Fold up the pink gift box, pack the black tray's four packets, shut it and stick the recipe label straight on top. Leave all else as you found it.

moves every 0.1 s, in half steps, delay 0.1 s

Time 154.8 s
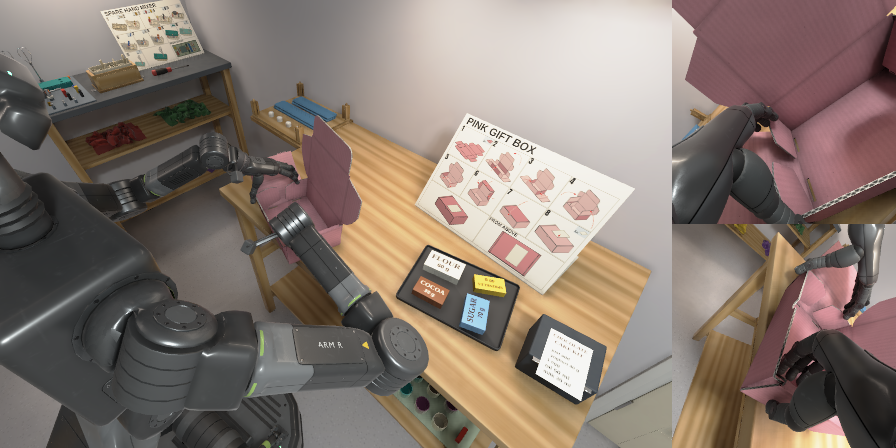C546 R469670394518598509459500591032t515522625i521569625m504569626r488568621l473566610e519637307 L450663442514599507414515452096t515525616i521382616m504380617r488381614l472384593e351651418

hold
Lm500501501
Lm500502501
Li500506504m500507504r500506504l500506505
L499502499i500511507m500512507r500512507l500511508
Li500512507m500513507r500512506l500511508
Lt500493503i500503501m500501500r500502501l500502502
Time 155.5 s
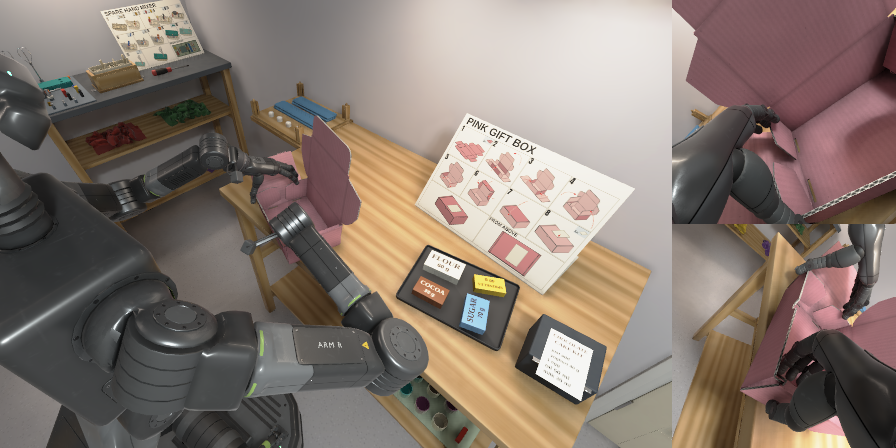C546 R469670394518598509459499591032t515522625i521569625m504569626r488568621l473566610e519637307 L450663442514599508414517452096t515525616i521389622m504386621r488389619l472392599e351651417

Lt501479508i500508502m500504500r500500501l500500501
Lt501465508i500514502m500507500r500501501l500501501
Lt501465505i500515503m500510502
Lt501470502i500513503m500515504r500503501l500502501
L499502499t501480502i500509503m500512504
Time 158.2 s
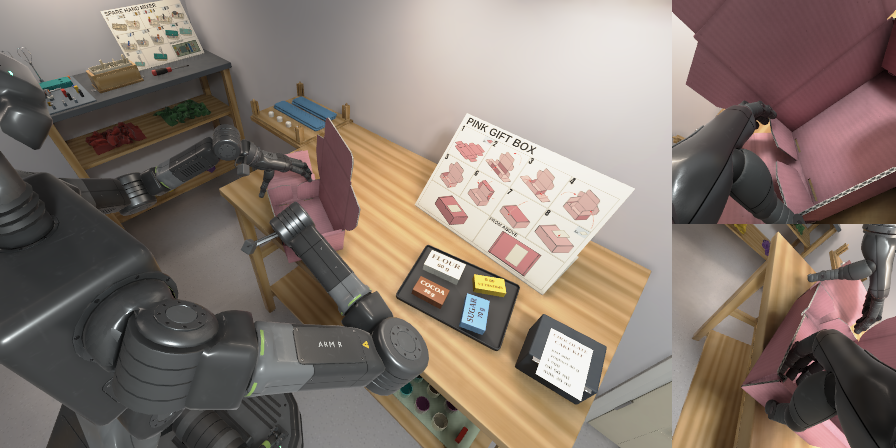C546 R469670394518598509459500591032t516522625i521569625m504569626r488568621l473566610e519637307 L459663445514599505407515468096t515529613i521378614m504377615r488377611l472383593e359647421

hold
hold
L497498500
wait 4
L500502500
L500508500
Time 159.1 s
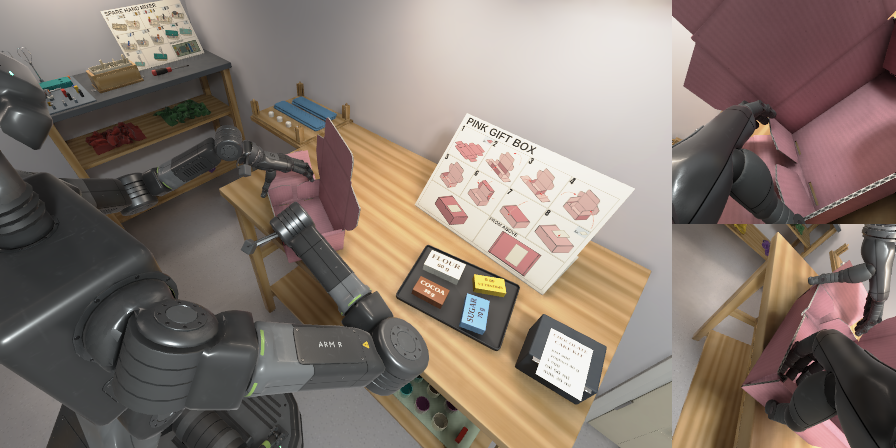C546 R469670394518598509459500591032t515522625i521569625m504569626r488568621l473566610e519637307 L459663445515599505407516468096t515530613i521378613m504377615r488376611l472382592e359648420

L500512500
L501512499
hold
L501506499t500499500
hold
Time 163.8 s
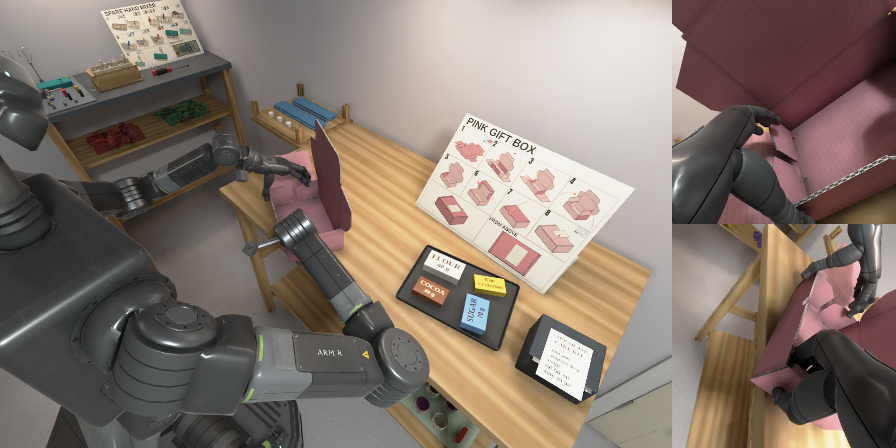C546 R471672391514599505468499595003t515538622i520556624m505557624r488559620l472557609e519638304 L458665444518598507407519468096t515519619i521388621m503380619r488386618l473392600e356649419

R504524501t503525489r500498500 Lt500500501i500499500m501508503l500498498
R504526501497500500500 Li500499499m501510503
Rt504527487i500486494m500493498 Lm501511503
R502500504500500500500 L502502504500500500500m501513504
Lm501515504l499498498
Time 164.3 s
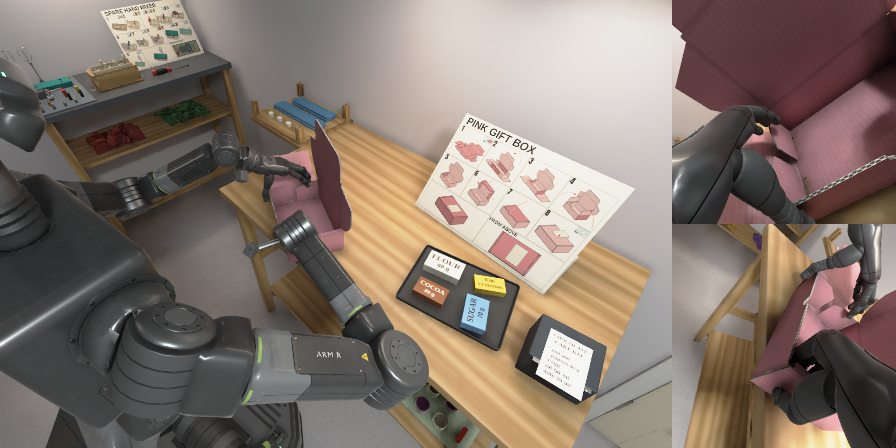C546 R471672391514599506467499594003t515538622i521556624m505557624r488558621l472557609e519638303 L458665444518598507407519468096t515520619i521387620m503380619r488386618l473393600e356650419

Ri499485494r500497499 Lm501514504
Ll499496497
hold
hold
R503518500497502500500 L497516497495500509500l499498498
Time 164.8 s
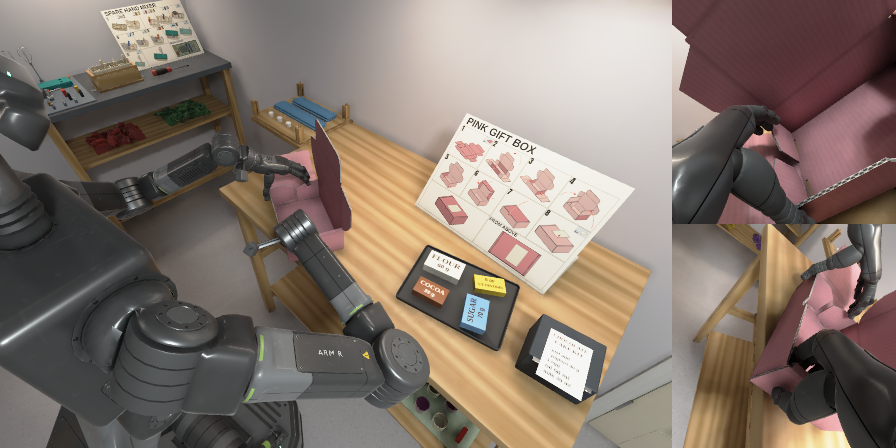C546 R471672391514599507467498594003t515538622i521556624m505557624r487558621l472557609e519638303 L459664445519598508408521468096t515520619i521387620m504388621r488386618l473392600e356650419

R504532501496502502500 L494524497491500513500t499499499
R504534498 L494526497
L496526499493502510500
R506532500494502500500 Lt500501500
Lm500512504
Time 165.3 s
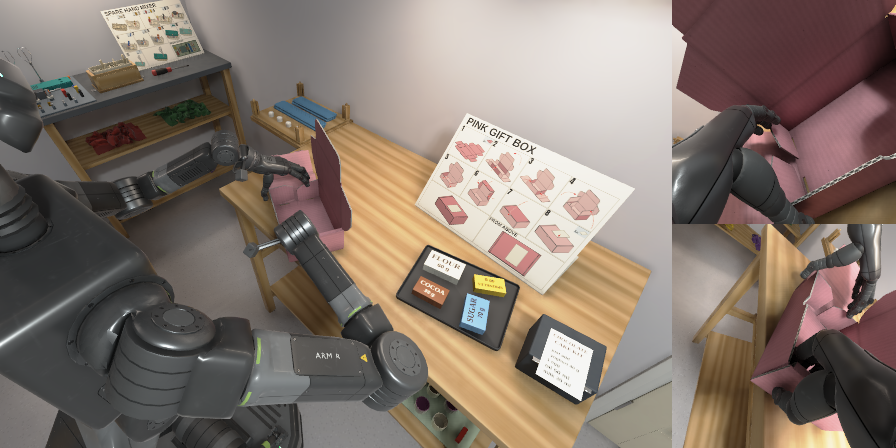C546 R471673391513599507467498594003t515538622i521556624m505557624r487557621l472557609e518639303 L458664444518598506407519468096t514518619i521387620m504384620r488386618l473393601e356649419

Lm500513504
R506532500490502499500 Lm500514505
R503532500481502497500
R503534500476502494500 Lm501515505
R503534500476502494500
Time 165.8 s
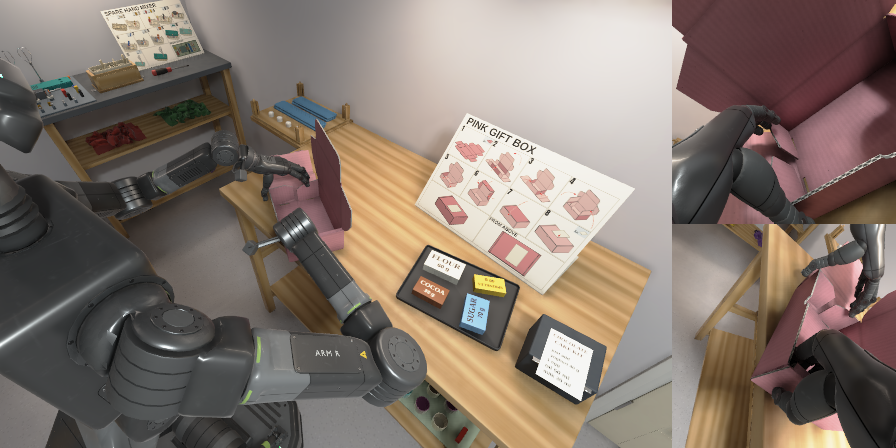C546 R471673391515599501468504595003t515538622i521556624m505557624r487557621l472557609e518638308 L458664444518598506407519468096t515519619i521387620m504384620r488386618l473393601e356649419

R504534498477502495500 Lm501515505
R504534498480500495500 Lm501515505
R506534497483500498500 Lm501516505
hold
hold
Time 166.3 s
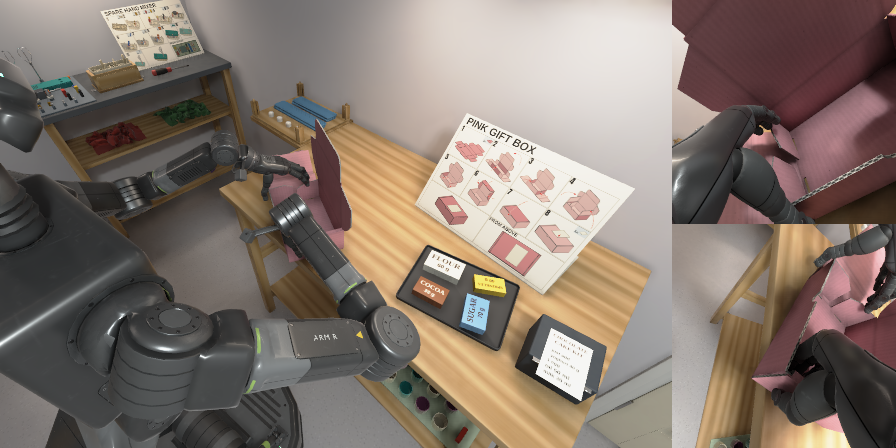C546 R471673392519598489468516593003t515537622i521555624m505555623r488556620l472556609e517637314 L458664444518598507407520468096t515519619i521387620m504385621r488386618l473393601e356649419

Lm500517504
hold
L499522499494500513500t501498501i500502501m500513504r500503502l499504503
R505528494501500501500 L496498499t501496503i500504503m500509504r500505503l499506504
R507522493509500505500 L490470496t500496503m500508504r500506503
R507518493513502506500 L484448485495510509500t500495503i500505503m500509504r500506502l500504502
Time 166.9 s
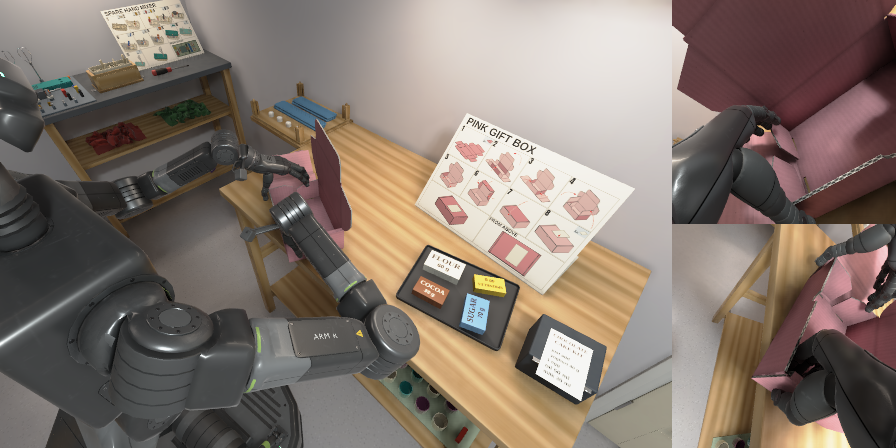C546 R471673392518598491468514594003t515537622i521555624m505555623r488556620l472556609e517637312 L457663444516599505407517468096t515517621i521389622m504387623r488390620l472398604e357648420

R504512493514502505500 L483438471499520504500t500493503i500507503m500506501r500506501l500504502
R505508494514500505500 L493448461500528503500t500493502i500506502m500506500
R504504496514500505500 L508462461503530503500i500505502r500505500
R508504497509496502500 L525478463506532503500t500493501i500505501m500505500r500505500l500502501
R514504499503492500500 L535488464510532501500i500506500m500506500r500505500l500503501
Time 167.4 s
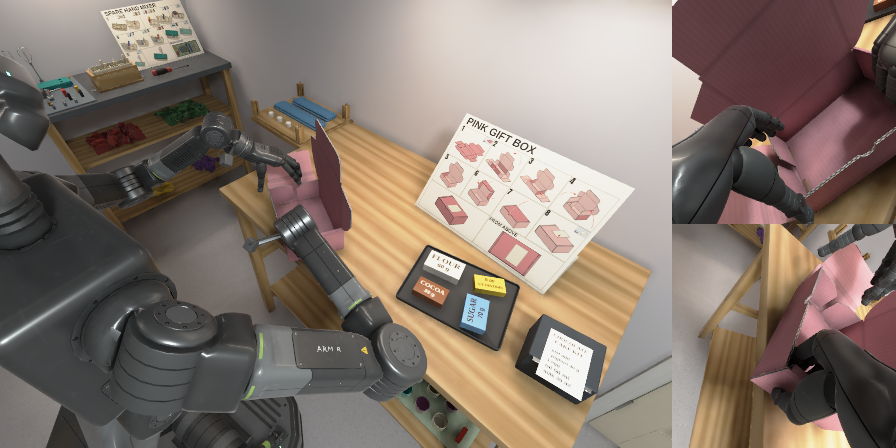C546 R471672391513599504468500595003t515538622i521556624m505557624r487557621l472557609e518638304 L456651436514599503402514487096t515509624i521398625m504398625r488399622l472403606e358643424

R520506502500488500500 L542494463510532501500m500506500r500505500l500503501
R523506502499484501500 L542492466511530499500i500503499m500505500r500505500l500502501
R528504502499480501500t503526488i499484493m500492496r501497499 L542494463511530499500i500505500m500505500r500505500l500505502
R533504503500480500500 L542494466511530499500i500506500m500505500r499505500l500510502
R533506506500478500500 L545498468507532501500t500499499i500506500m500505500r499505500l500508501
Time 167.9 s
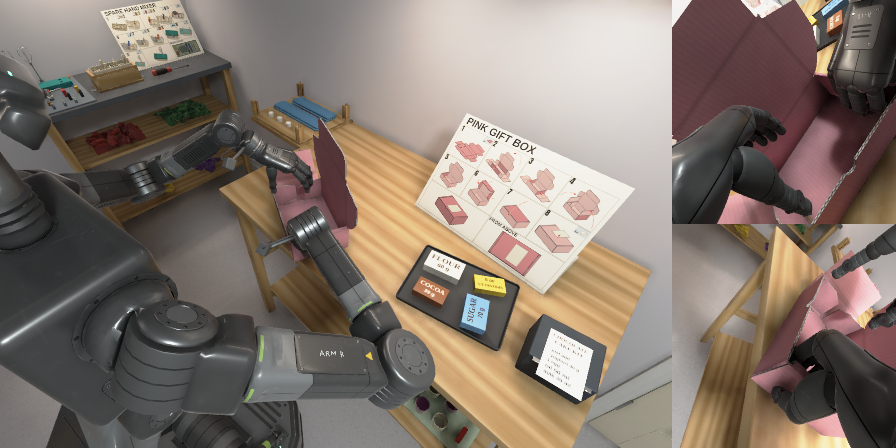C546 R476672392512599506455500590003t516539622i521557625m504557624r488556621l472556609e521635301 L466650428515598509402513515081t515503625i521407625m504407625r488407621l472409609e368640425

R531506507500476500500 L548500474503532500500t500497499i500505500m500505500r500505500l500505500
R531506507499476499500 L551506476501532499500t500496500i500506500m500505500r500505500l500505500
R531504507499476499500t502525488i499482492l500499500 L554508479501532499500t499495500i500506500m500505500r500505500l500505500
R529506507499478499500 L556508478500534500500t499494500i500505500m500505500r500505500l500505500
R527506509500480500500 L554506479499532499500t500495500i500505500m500505500r500505500l500505500
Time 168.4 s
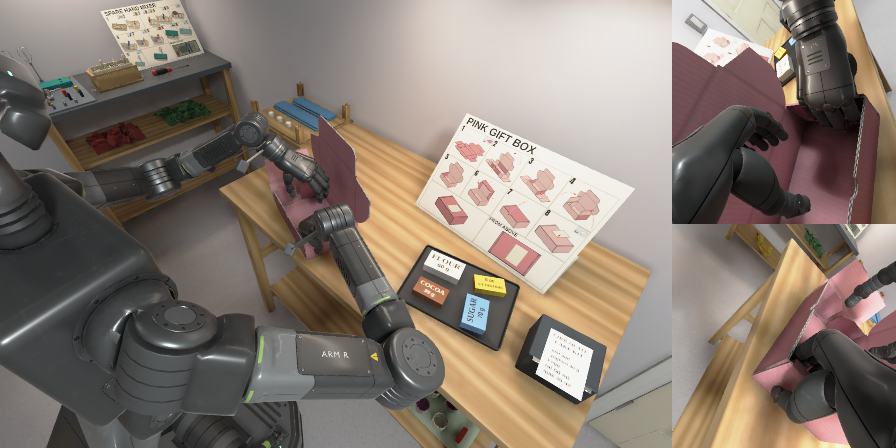C546 R484672395511599509439500579003t516539622i520558625m504556624r488555620l472555609e523631301 L479651421517598508410512542067t515498624i521416625m504415625r487415621l473420609e382637423

R520508508500482500500 L553508478499530499500t500495500i500505500m500505500r500505500l500505500
R514510505500486500500 L548508477499528499500t500495500i500505500m500505500r500505500l500505500
R507510501 L546510474500524500500t500495500i500505500m500505500r500505500l500505500
Rt501524489m500493497 L541514473500518500500t500495500i500505500m500505500r500505500l500505500
L540516471501514499500t500494500i500505500m500505500r500505500l500505500
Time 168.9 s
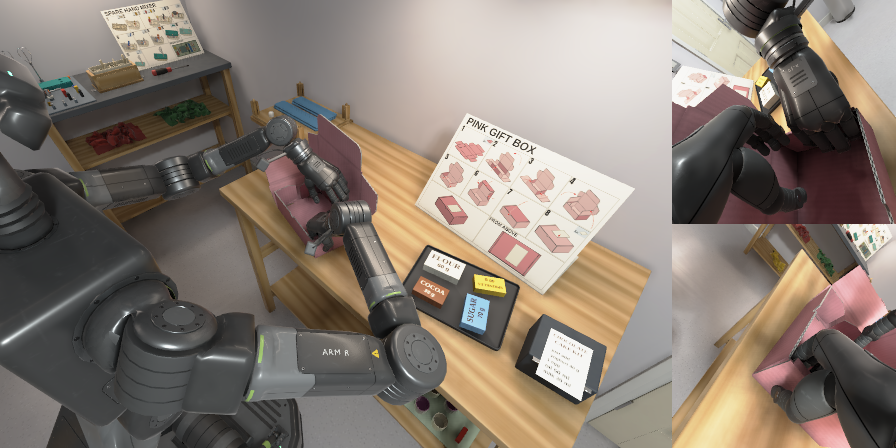C546 R488672396509599510430499572003t517539622i520558625m504556624r488554620l473555609e523630302 L492653415518598502423513562051t515490624i521424625m504423625r487423621l473428609e396633419

L536516473500514497500t500494500i501505500m500505500r500505500l500505500
L522510482t500495500i501504500m500505500r500505500l500505500
Rt500524488i500481491 L508504494t500495500i500505500m500505500r500505500l500505500
L500498500500500500500t500495500i500504500m500505500r500505500l500505500
Lt500494500i500504500m500505500r500505500l500505500
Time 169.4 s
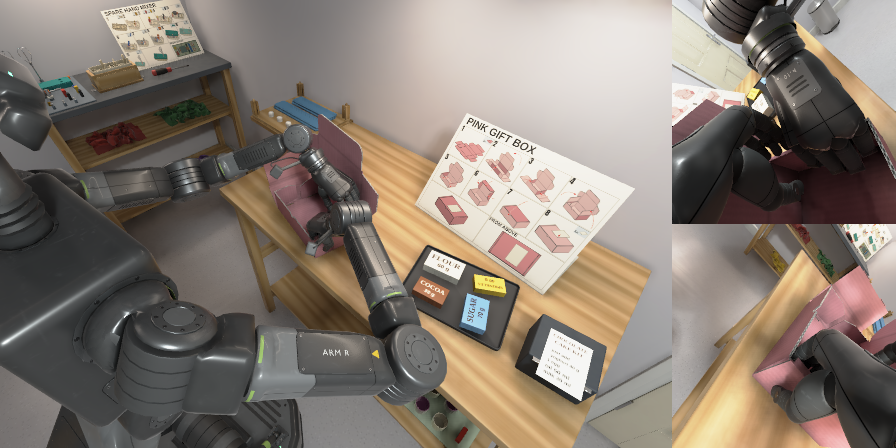C546 R488673396509599511430499572003t516539622i518558624m504556624r488555620l473555609e523631302 L498656411519598501428514568035t515482624i521432625m504431625r487431621l473436609e401632416

Lt500494500i500504500m500505500r500505500l500505500
Lt500494500i500504500m500505500r500505500l500505500
Rt500523489i503480491m501493496 Lt500495500i500505500m500505500r500505500l500505500
R501510501499500499500 Lt500495500i500505500m500505500r500505500l500505500
Lt500494500i500505500m500505500r500505500
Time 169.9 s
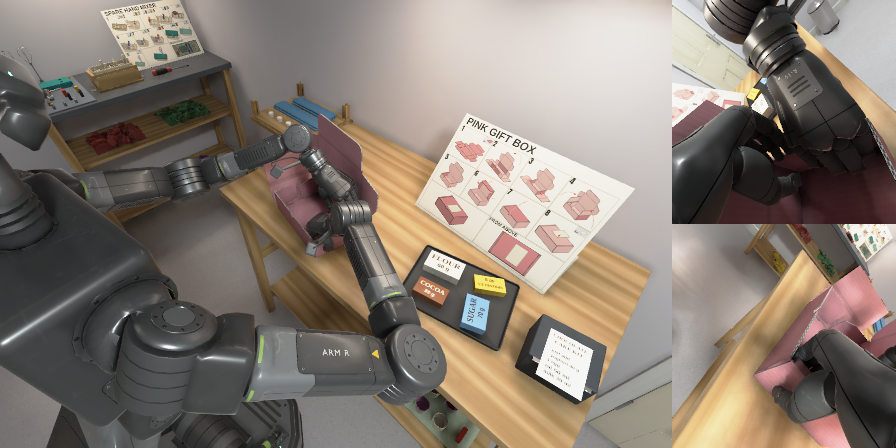C546 R488673396509599510430499572003t515539622i516558624m504556624r488555620l473555609e523631302 L498656411519598501428513568020t515473624i521438625m504439625r487439622l473444609e402632416

Lt500494500i500505500m500505500r500505500l500502500
Lt500494500i500505500m500505500r500505500
Lt500494500i500505500m500505500r500505500
Lt500494500i500505500m500505500r500505500
Lt500494500i500504500
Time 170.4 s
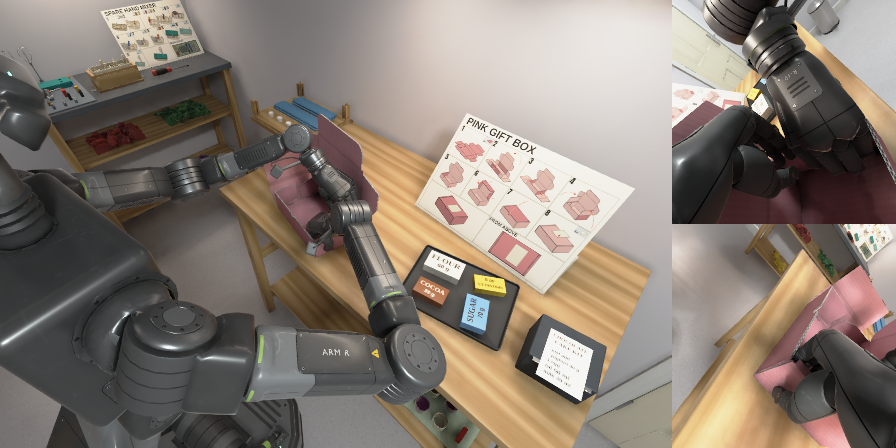C546 R488673396509599510430499572003t515539622i516558624m504556624r488555620l473555609e523631302 L498656411519598501428513568003t515464625i521446626m504447625r487447622l473447609e402632416

L503502497500506500500t500494500
L511506494500518500500t500497499i500503499
L517510491500522500500t501486495i499508497m500504498
L511512494500516500500t503476489i498514494m500507497e521482492
Rt499523489i503479491r499500500 L503514497t502481492i499511495m500505497e506490500
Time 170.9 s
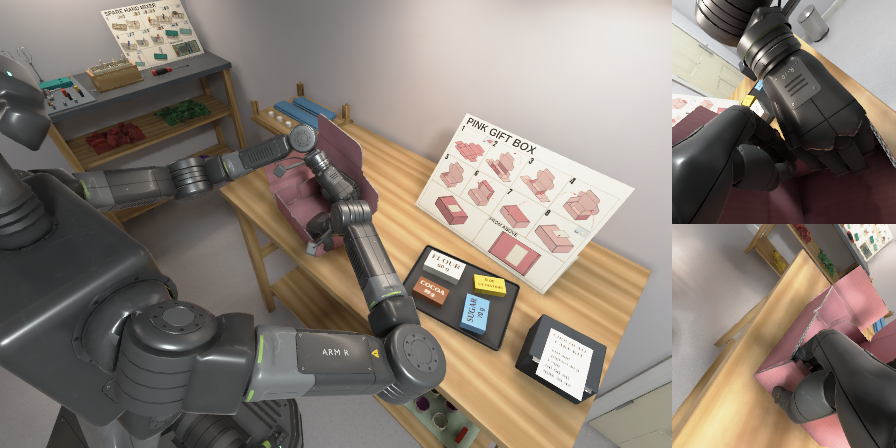C546 R488673396509599510430499572003t515539622i516558624m504556624r488555620l473555609e523630302 L501658409519598499436513575000t515458624i521449626m504451625r487449622l473447609e406629414

L500516500t502491496i500506497m500501499e497496506
R499510499i501480491 L500516500t501499499i501501499m500499500e497502503
Rt497524489i497483493r500499500 Le499502501
Lt501498499i500500501
Lm501500500
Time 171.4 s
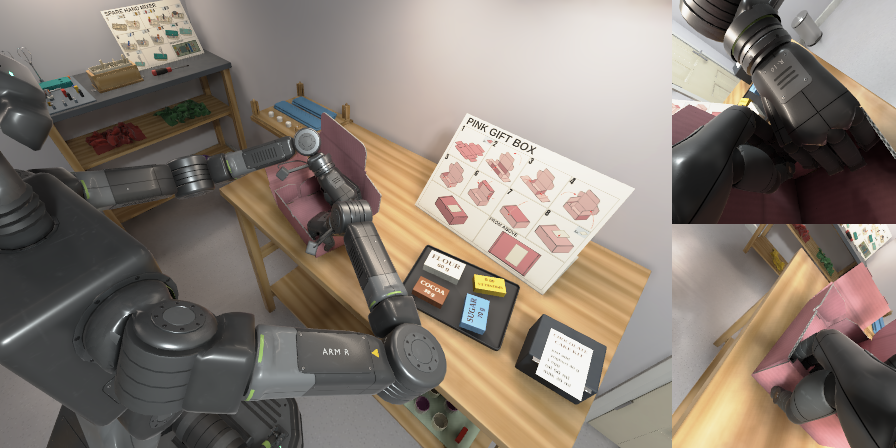C546 R488673397510599511431499572003t516539622i521558625m504556623r487554620l473555609e523631302 L501660410519598499437513576000t514459624i521451624m504451624r487449622l473447609e406628414

Ri499481492r501499500
hold
Ri501480491m501494497 L499494499m500499501
L499484499
L500476494
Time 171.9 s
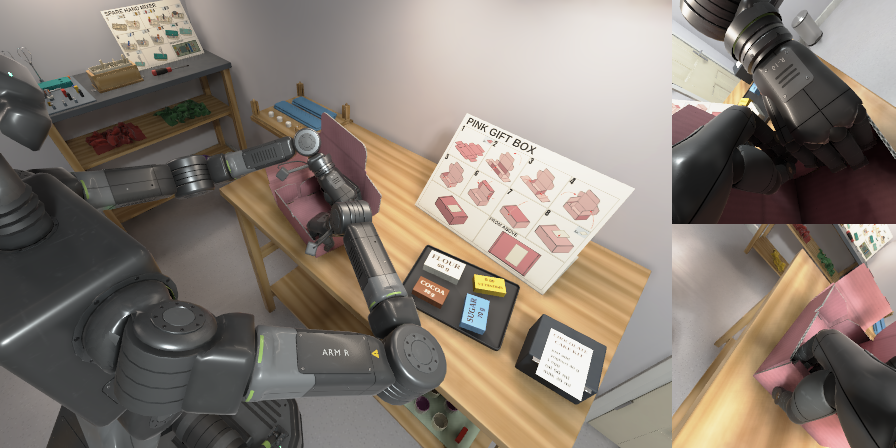C546 R488673397510599511431499572003t515539622i521558625m504556623r488554620l473555609e523631302 L501660410519598499437513576000t514460624i521451625m504451625r487449622l473447609e406628415

Rt497524489i498483493 L502476491
L501484490
hold
L497496500
hold
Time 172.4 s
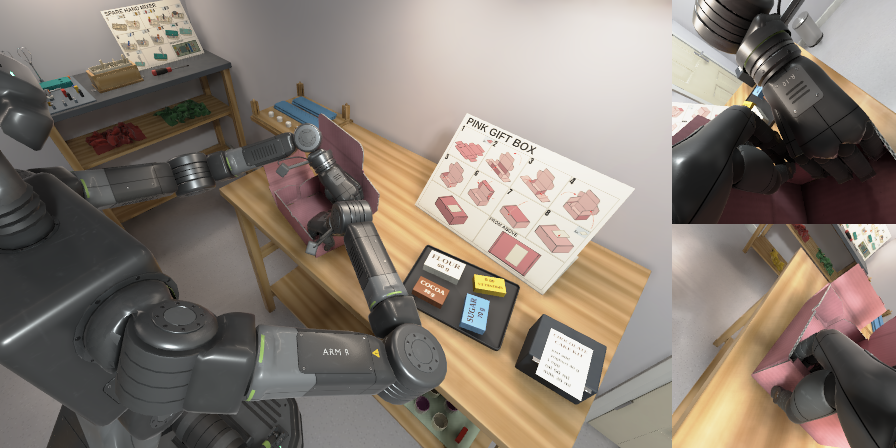C546 R488672397510599511431499572003t517539622i524558625m505556623r488554620l473555609e523631302 L502656408519598499437513576000t514459623i521450626m504451625r487449622l473447609e406627415

hold
L500502500497514500500e517480496
L503504500494524503500i500501499
R497514494 L503506500496520502500e527466492
R497516494i496482492m500494498r500498499 L500510500
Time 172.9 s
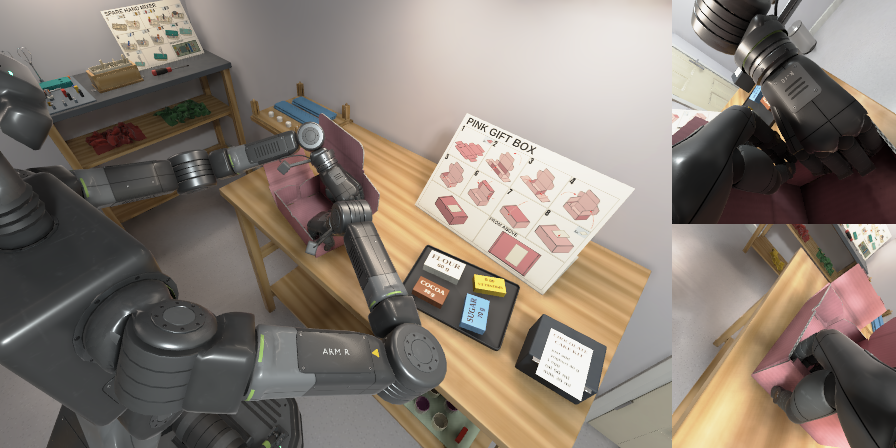C546 R488672397510599511431499572003t517539622i524558625m505556623r488554620l473555609e523630302 L502657408517598494444514582000t514460624i521451625m504451625r487449622l473447609e410622413

R497520494 L496514502
R496522496t496523489i498481491 L496516502e496500504
Ri500479490 L499522501m500501500r500504500l500504500e499498504
Rt504526487i500483493m500494497 L497526503e499500501
L497528503t501496499l500503500e499506499
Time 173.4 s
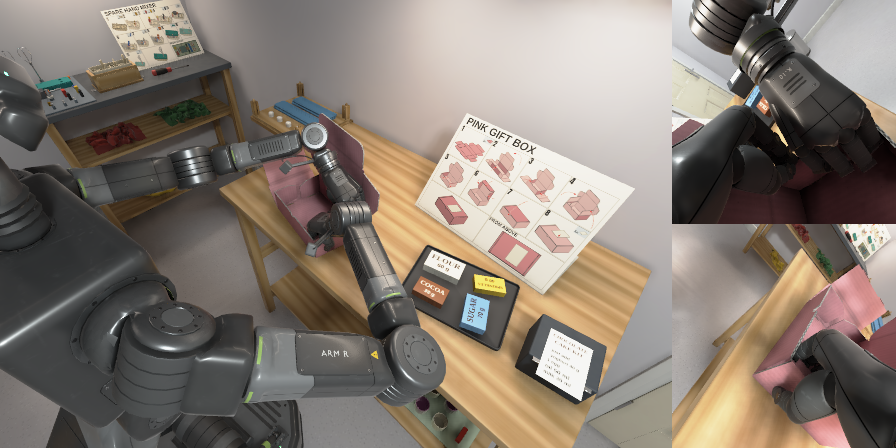C546 R488673397510599512431498572003t516539622i526558625m505556624r488554620l473555609e523631302 L502658408518598494446515583000t514461624i521453625m504453624r487451622l473449609e410620414

hold
Lt501496499
R499520499
Li501497501
Rt503519492i501486495m500495498r500499500 Lt500496498
R499518499t502514495i501489496m500497499r499500500
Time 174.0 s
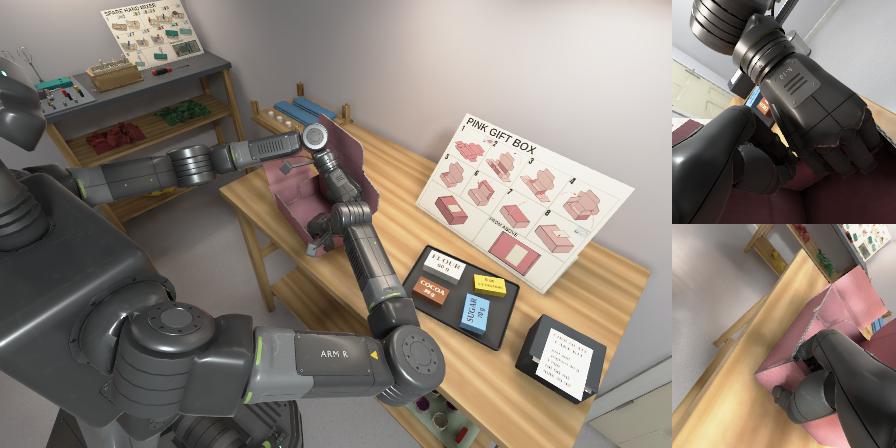C546 R488673396510599511430499572003t515540622i520559625m504557624r488554620l473555609e523631302 L503658407518598494446516583000t514462624i521453624m504453624r487453622l473451609e410620414

Rt501510497i501491497m500498500
Rt501508498i500492498
R499516499t501506499i500493498m500499500r501500500l500501500
Rt501505498i500494498 Lt500497499
Rt500505498i500495498r500501501 Li501496501m500498501r500496500l500496500
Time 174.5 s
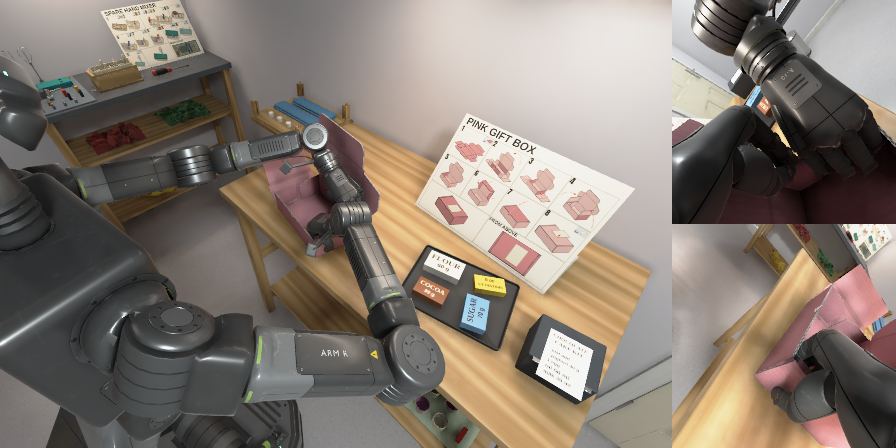C546 R488673397510599511430499572005t516538623i521559625m504557624r488555621l473556609e523631302 L502658408518598493446516583000t514462623i521453624m504453624r487453622l473451609e410620414

Rt500504499i500496499
hold
Rt500504499m500500499r500499500
hold
Rt500503499
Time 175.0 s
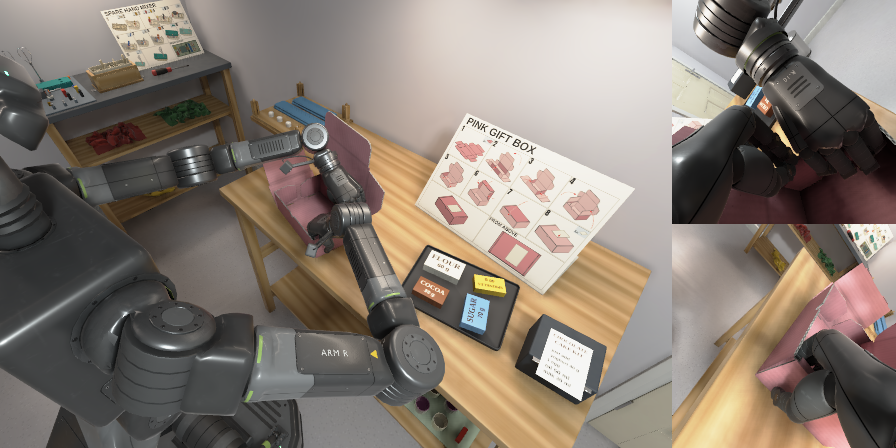C546 R488674396510599511430499572006t516538623i521560625m504558624r487555621l473556609e522631302 L503658408518598493446516583000t514462623i522453624m504453624r487449622l473447609e410620414

Rm500499500
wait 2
R499504499 L494522503
L494516503
R499502499 L494510503e496496507
R499500499 L496504502e496490507
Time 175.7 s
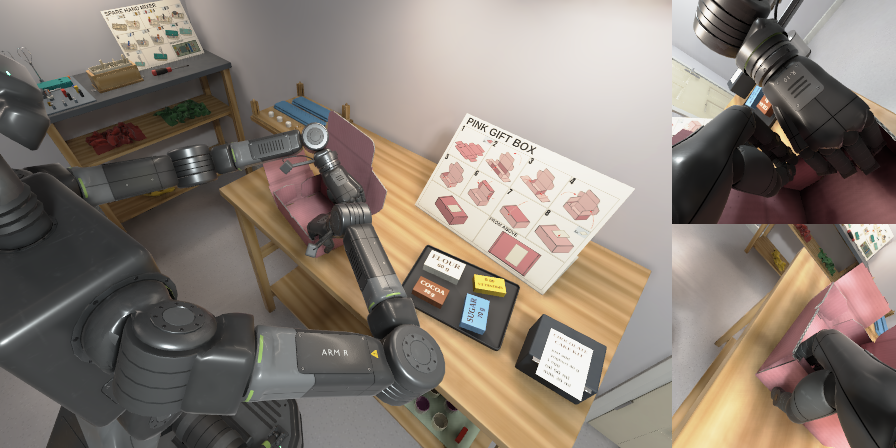C546 R488674396510599510430499572006t516538623i521559625m504558624r487555621l473556609e523631302 L502658408518598493446515583000t514461623i522452625m504452624r487449622l473447609e410620415

L496502502e497492506
Lt500497499
hold
Li500498500
hold
L496506502
L496512502t501497499
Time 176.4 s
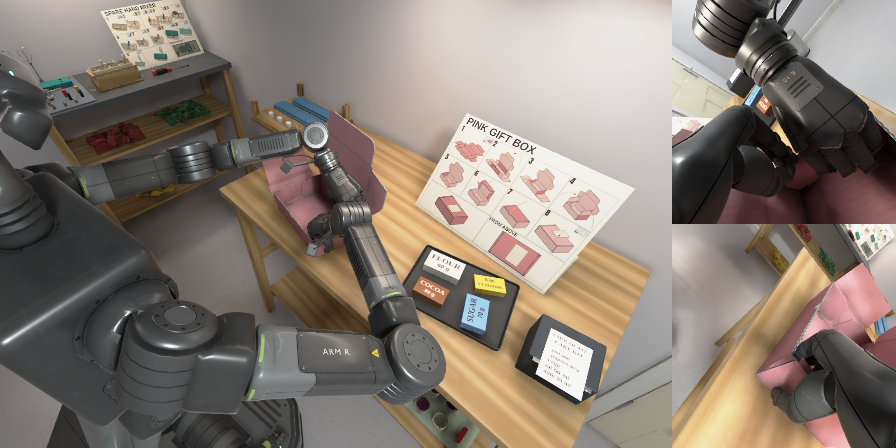C546 R488674396510599510430499572006t516538623i521560625m504558624r487555621l473556609e523631302 L502658408517598494446515583000t514461623i522451625m504451625r487449622l473447609e409618416

L497518500e500502500
Rt500504499m500499500r500499500 L497526500
L496532502e500504500
L494540503e497506500
L496544504
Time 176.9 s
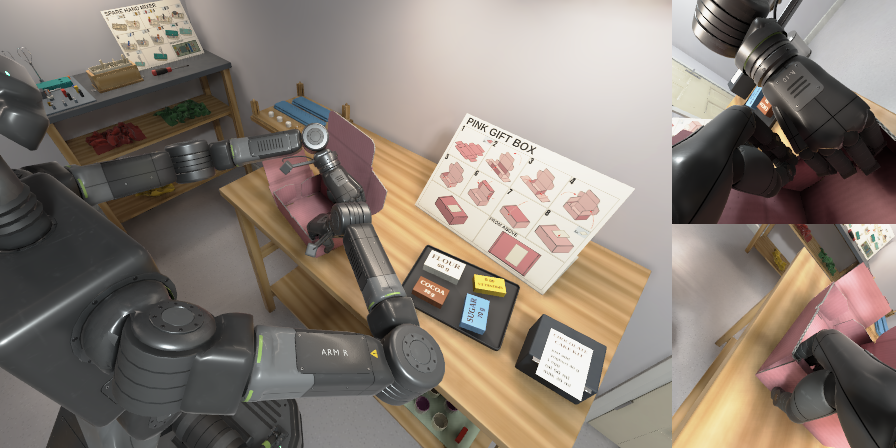C546 R488674396510599510430500572006t516538623i521560626m504558625r487555622l473556609e523631302 L503658407519598493446516583000t514462623i521453624m504453624r487449622l473447609e409617416

Rt501504499
hold
R500502500 L495544506
Lt500496499
R501500501 Li501495501
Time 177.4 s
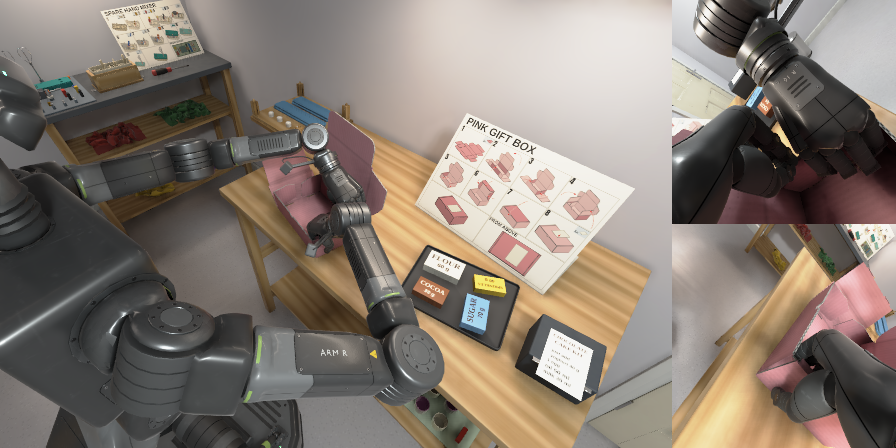C546 R488674396510599510430500572006t516538623i521560626m504558625r487555622l473556609e523631302 L503658407519598493446517583000t513462623i521454624m504453624r487449622l473447609e409617416

Li501495501
Li501495501
R501502501500500500500 Li501495501
Li501495501
R500500500t500502499i500498499m500499500 L496538504i501495501
Rt500499500i500501500m500501500r500501500 L496530504t500497499i501495501
R500500500l500501500 L496522504i501495501e497498503
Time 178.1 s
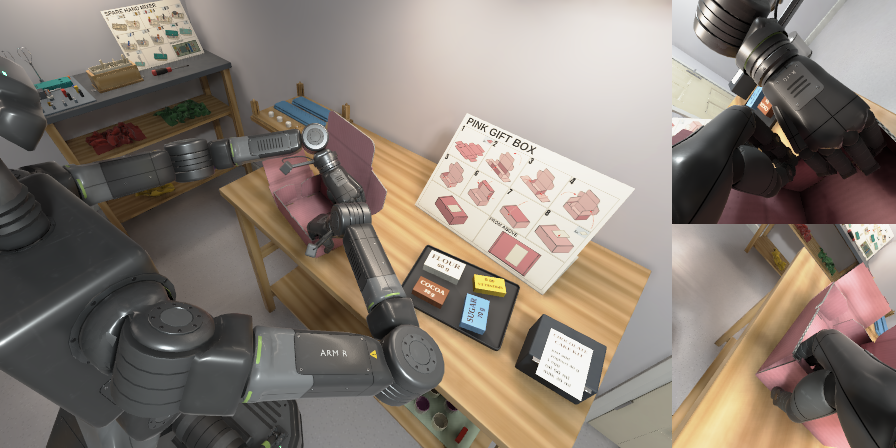C546 R488674396510599510430499572007t516538623i521560626m504558625r487555622l473556609e523631302 L503658408518598493446516583000t513462623i521454624m504453624r487449622l473447609e409616416

Rt500498500i500501500m500502500r500502500l500502500 L494512503i501495501e493492507
Rt500497500i500502500m500502500r500503500l500503500 L494508503e497494506
Rt500497500i500503500m500503500r500503500l500504500 L496504502501500501500e499498501
L496502502
L497500500t500497499
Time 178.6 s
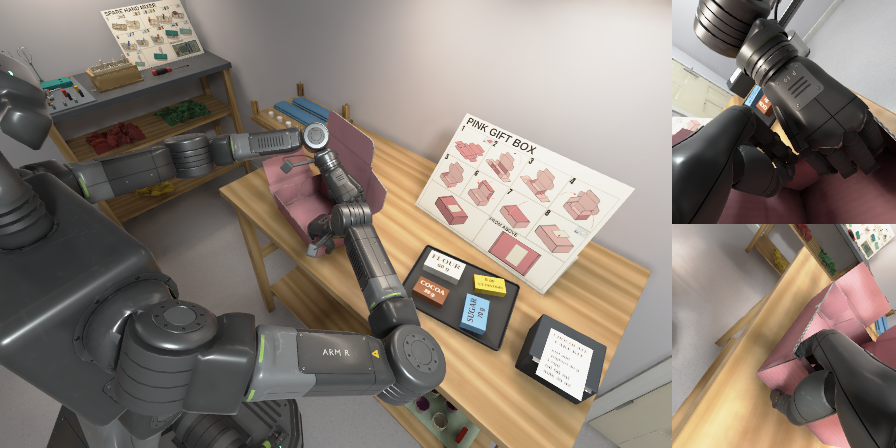C546 R488674396510599510430500572014t516534623i521564626m504561625r487559622l473560609e523631302 L502658408517598493446515583000t513461623i522451625m504451625r487449622l473447609e409614417

Rt500498501m500502500r500505500l500505500 L496500499i500498500
Rt500497501r500506500l500506500 Li500499500m500501500r500504500l500504500
Rt500498501 Lt501497500i500498500m500500499r500499500l499500500
Ri500499499 Li500499500m500501500r500503500l500503500
hold
